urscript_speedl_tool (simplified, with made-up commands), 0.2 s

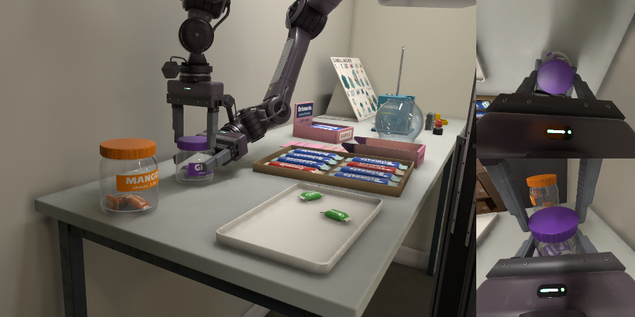R -87 224 843, -59 26 -76, -79 0 61, 75. L -84 177 847, 0 100 -1, -86 0 51, 72. Base. Camera 265, 1 24 97, 100 -3 0

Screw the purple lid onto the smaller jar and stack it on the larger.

right: speedl(in_tool([0.000, 0.000, 0.000, 0.00, 0.00, 0.00]), a=5)
right: rq_move(0)
left: speedl(in_tool([0.000, 0.000, 0.000, 0.00, 0.00, 0.00]), a=5)
left: rq_move(102)
set_base([0.000, 0.000, 0.00])
